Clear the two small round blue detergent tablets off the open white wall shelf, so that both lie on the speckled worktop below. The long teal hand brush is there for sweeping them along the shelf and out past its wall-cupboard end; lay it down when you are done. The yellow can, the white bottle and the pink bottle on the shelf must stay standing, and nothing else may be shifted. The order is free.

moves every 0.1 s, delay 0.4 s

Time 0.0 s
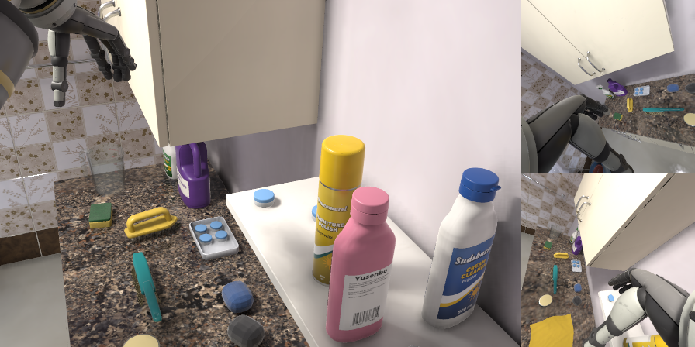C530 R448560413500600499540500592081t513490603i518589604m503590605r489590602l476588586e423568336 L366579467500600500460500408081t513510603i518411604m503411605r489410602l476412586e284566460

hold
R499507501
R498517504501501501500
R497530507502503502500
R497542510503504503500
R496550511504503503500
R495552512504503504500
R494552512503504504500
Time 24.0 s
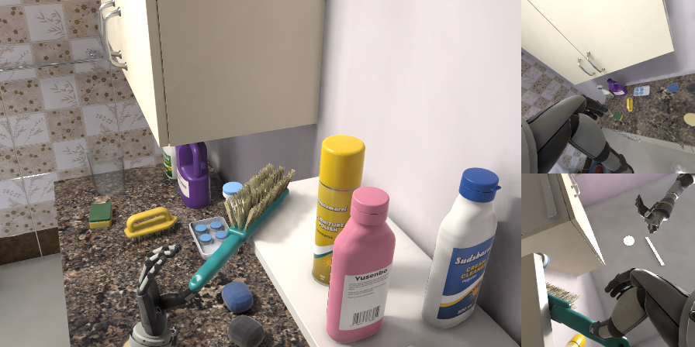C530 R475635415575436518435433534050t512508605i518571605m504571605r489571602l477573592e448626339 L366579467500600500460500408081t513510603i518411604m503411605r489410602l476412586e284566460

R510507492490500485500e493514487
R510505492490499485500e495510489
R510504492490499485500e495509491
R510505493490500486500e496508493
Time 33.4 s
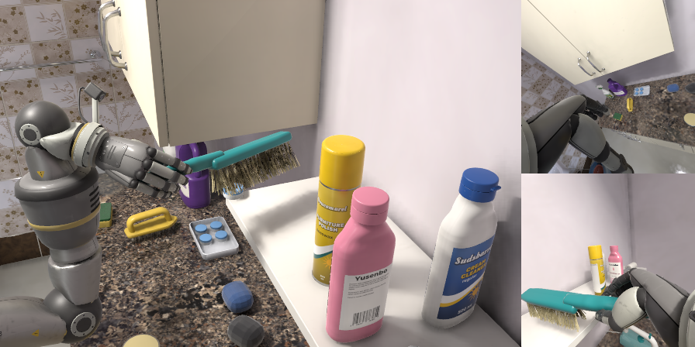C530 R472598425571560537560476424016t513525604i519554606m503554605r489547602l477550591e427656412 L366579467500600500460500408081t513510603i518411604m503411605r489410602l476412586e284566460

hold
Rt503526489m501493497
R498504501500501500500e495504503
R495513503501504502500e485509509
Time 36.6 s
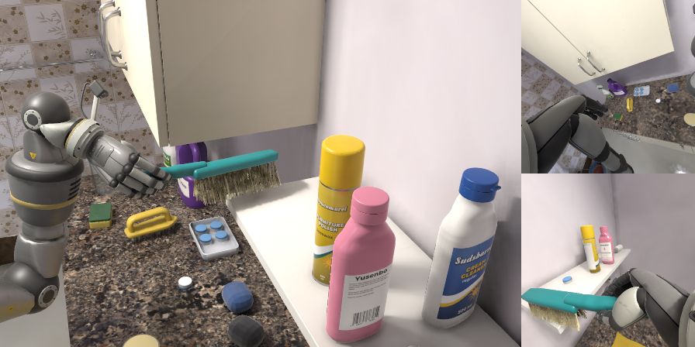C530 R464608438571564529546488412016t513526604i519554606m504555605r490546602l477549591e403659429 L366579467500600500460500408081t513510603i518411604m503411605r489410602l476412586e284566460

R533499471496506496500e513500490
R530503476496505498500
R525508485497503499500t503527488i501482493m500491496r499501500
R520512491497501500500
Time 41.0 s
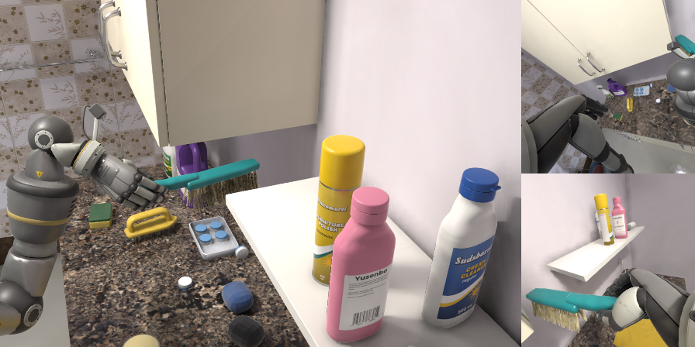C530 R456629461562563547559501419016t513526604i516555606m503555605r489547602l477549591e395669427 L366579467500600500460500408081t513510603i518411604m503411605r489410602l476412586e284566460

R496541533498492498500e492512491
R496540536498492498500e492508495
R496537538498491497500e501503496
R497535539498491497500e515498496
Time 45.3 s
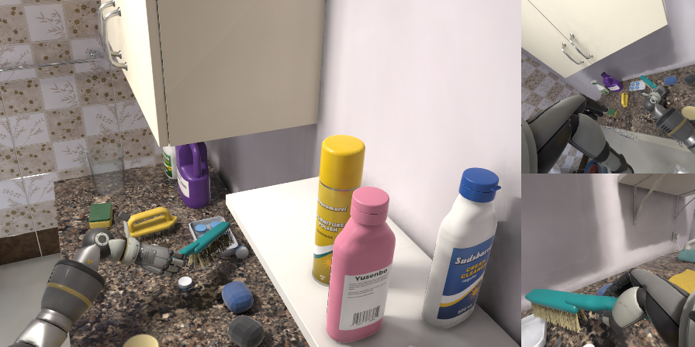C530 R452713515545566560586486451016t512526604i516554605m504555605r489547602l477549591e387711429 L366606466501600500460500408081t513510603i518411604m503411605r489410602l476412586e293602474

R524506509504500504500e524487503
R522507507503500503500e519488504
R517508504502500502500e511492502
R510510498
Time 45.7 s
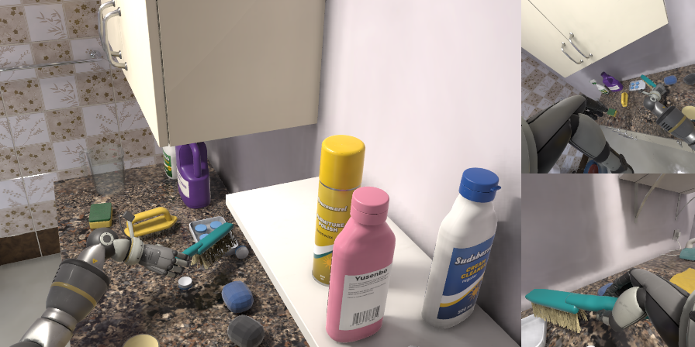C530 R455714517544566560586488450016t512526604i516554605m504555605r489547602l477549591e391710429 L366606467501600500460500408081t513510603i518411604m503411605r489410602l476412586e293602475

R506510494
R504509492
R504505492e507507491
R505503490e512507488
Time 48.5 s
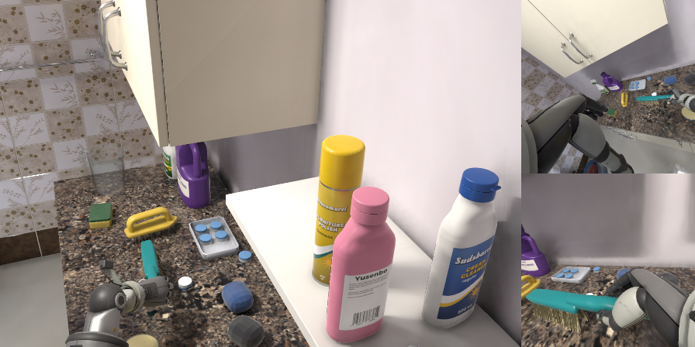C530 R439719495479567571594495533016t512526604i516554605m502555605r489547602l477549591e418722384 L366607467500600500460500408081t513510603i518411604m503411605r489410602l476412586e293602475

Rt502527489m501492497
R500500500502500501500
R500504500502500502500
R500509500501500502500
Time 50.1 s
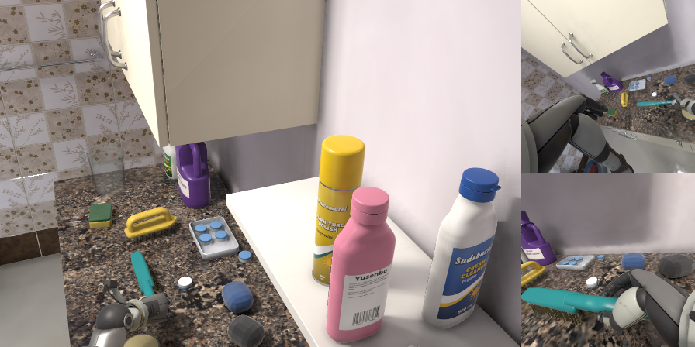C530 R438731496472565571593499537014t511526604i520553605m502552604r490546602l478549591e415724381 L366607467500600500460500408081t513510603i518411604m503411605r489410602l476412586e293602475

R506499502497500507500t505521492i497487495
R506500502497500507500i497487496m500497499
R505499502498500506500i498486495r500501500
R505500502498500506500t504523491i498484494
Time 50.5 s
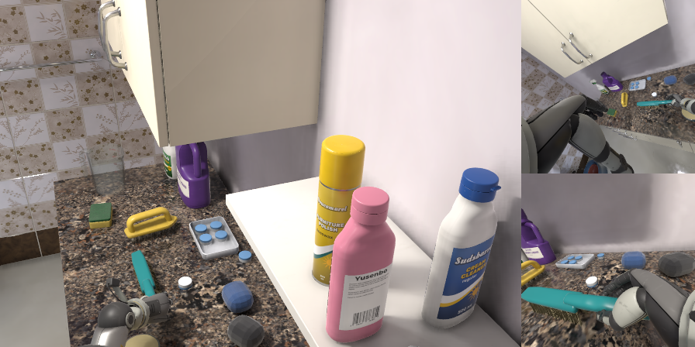C530 R438731496470565569593503537015t512526604i520553605m503553605r490547602l477550591e416724382 L366607467500600500460500408081t513510603i518411604m503411605r489410602l476412586e293602475

R504499502498500505500m501496498
Rt504524490r500499500
Ri499483494
Rt505525490
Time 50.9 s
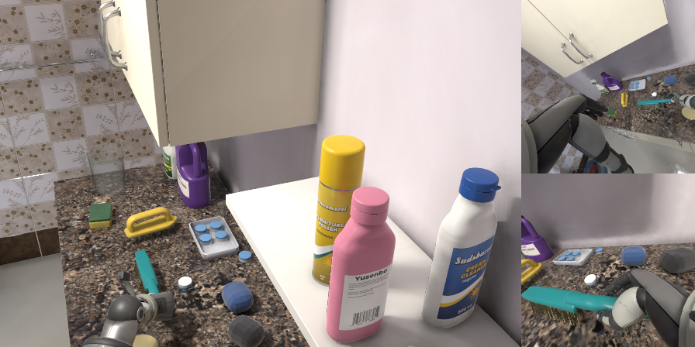C530 R440731497463565567592514537015t513526604i519554605m502553605r490546602l477550591e418722384 L366607467500600500460500408081t513510603i518411604m503411605r489410602l476412586e293602475

hold
Rt505526489r500501500
hold
R500500500t504525490l501500500
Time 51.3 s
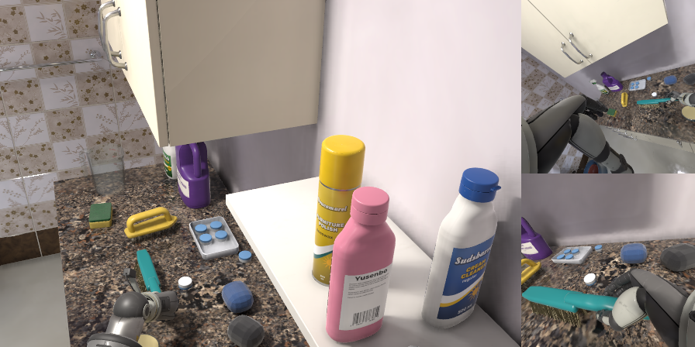C530 R441731498460565565591519537015t512526604i519554605m503553605r490546602l477550591e419721386 L366607467500600500460500408081t513510603i518411604m503411605r489410602l476412586e293602475

R501501500
Rt502513496i498491497m500498499
R500501500t501500500i500500501m500500501l499500500
Rt500499500i500501500m500501500
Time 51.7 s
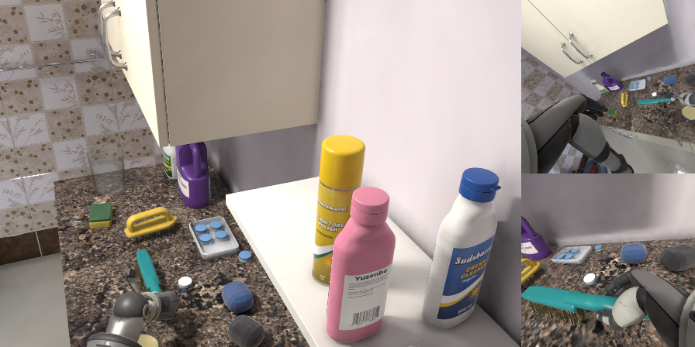C530 R441731497461565565591519537015t513526604i520554605m503553605r490547602l477550591e419721386 L366607467500600500460500408081t513510603i518411604m503411605r489410602l476412586e293602475

Rr500501500l499501500
Rt500500499i500501499m500501499r500502500l500502500
Ri500501500m500502500r500502500l500502500
Rt501496500i501505500m500506500r500506500l500506500
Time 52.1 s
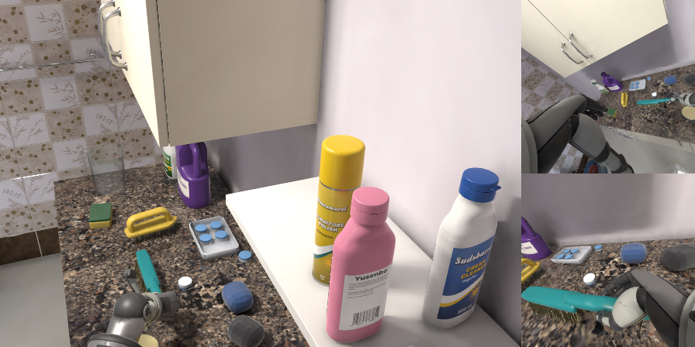C530 R441731498461565565591518537018t512524605i520555606m503554606r490547602l477550592e419721386 L366607467500600500460500408081t513510603i518411604m503411605r489410602l476412586e293602475

Rt501494500i499505500m501507500r500509500l500508500
Rt500496500i498503500r500509501l500509500
Rm500501500r500506501
Ri498499500m500499500
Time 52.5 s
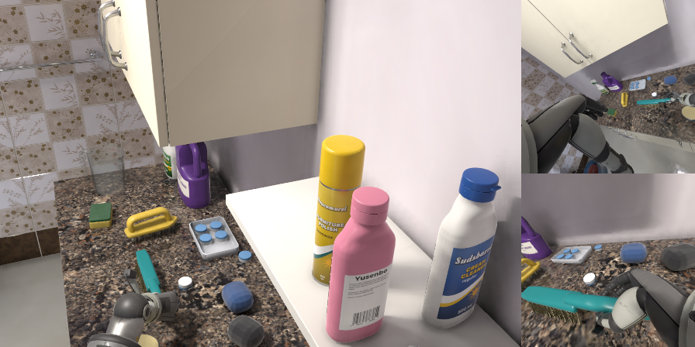C530 R441731498461565565591518537021t512523604i521556605m503556605r490549602l477552592e419721386 L366607467500600500460500408081t513510603i518411604m503411605r489410602l476412586e293602475

hold
Rt500501500m500499500
hold
hold
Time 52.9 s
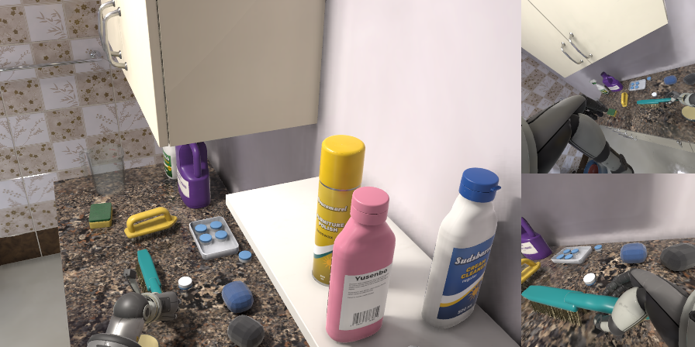C530 R441731498461565566591518537030t513518604i518560605m503561605r490559602l477562592e419721386 L366607467500600500460500408081t513510603i518411604m503411605r489410602l476412586e293602475

hold
R501497500t500497500i500503500m500502500r499503500l500503500
R502494500t500494500i500506500m500506500r499507500l500506500
R503490499t500491500i500509500m500509500r500510500l500509500
R504486498t500489500i500510500m500511500r500511500l500510500
R505478496t500489500i500511500m500511500r500511500l500509499
R506471493e513490499
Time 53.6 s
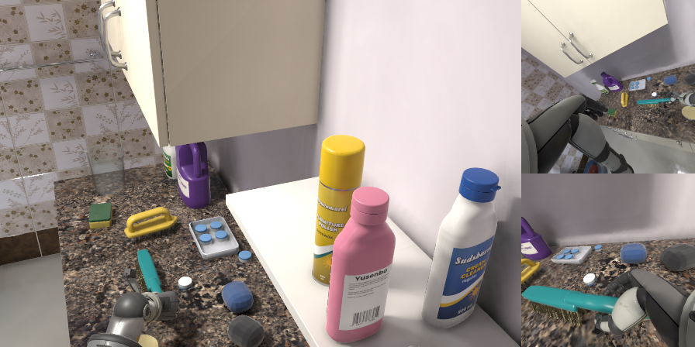C530 R442730498461565565591519537031t513518604i518561605m503561605r489561603l477564592e419721386 L366607467500600500460500408081t513510603i518411604m503411605r489410602l476412586e293602475

R505467485501500498500l500503499e515490491
R503465477502500495500l500501500
R501466471502500493500
R500469470503500493500
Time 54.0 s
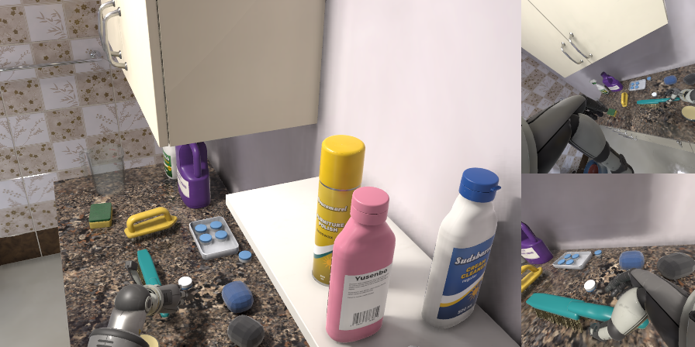C530 R443723496461564566591518537056t512505604i518574605m503574605r489575603l477576591e421719386 L366607467500600500460500408081t513510603i518411604m503411605r489410602l476412586e293602475

R500476475503500494500
R500484483502500496500
R500492492l500501500
hold
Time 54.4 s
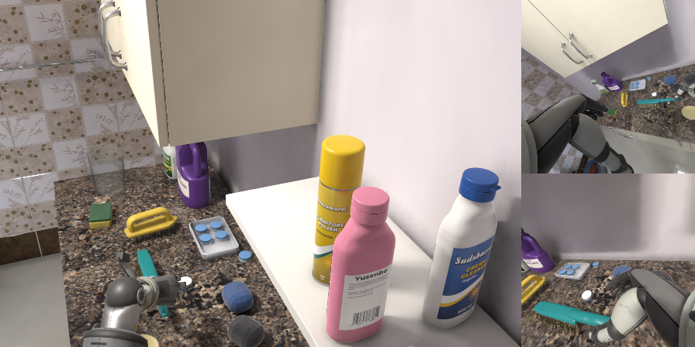C530 R445708486466566567593510537061t513503604i518576605m503576605r489577603l477578591e427716380 L366606467500600500460500408081t513510603i518411604m503411605r489410602l476412586e293602475

hold
hold
R500500500
hold
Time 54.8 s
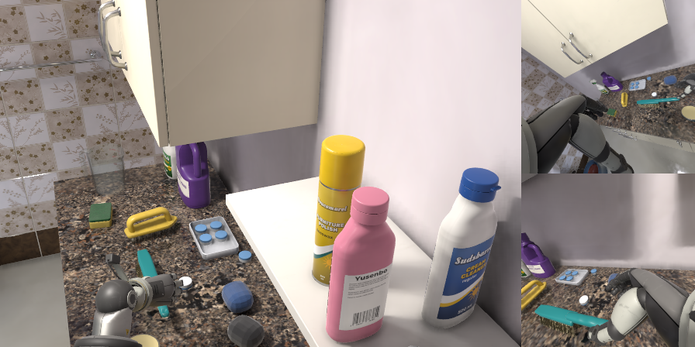C530 R445702480469565569593505537061t512503604i518576605m503576605r489577603l477578591e429714373 L366607467500600500460500408081t513510603i518411604m503411605r489410602l476412586e293602475

hold
hold
hold
hold
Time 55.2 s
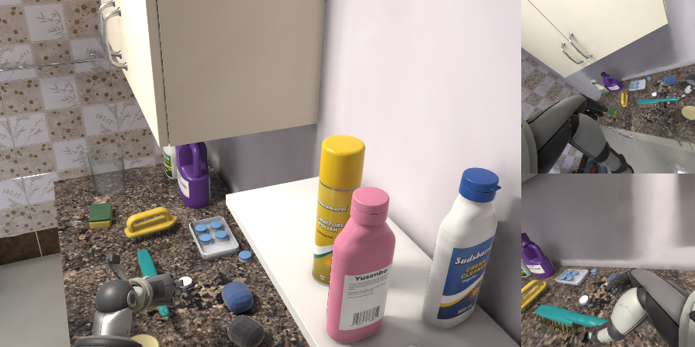C530 R445702480469565569593505537061t512503604i518576605m503576605r489577603l477577591e429714373 L366607467500600500460500408081t513510603i518411604m503411605r489410602l476412586e293602475

hold
hold
hold
hold
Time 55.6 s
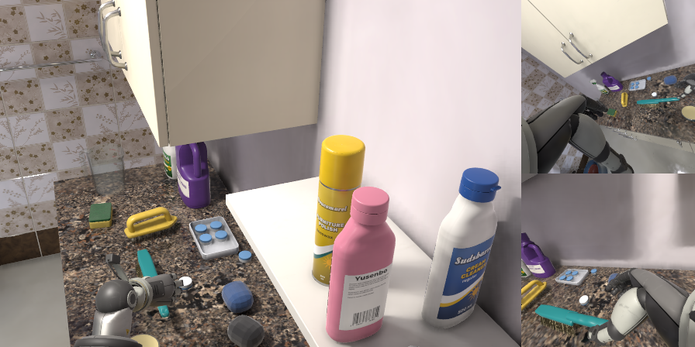C530 R445702480469565569593505537061t512503604i518576605m503576605r489577603l477577591e429714373 L366607467500600500460500408081t513510603i518411604m503411605r489410602l476412586e293602475

done
